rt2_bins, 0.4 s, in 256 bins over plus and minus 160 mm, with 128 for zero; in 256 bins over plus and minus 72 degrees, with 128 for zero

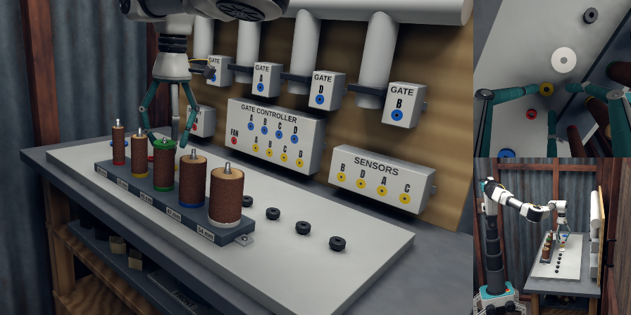R 515 -292 938, -1 0 -100, -89 46 0, 52, tips 0 -32 199, 28 17 199, -28 16 199. Base. Camera -221 -640 1196, 91 24 -32, 28 -96 7

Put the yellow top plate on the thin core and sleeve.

0 133 130 117 128 128 128 180 128 128 128 128 128 128 128 128 128 128 128 128
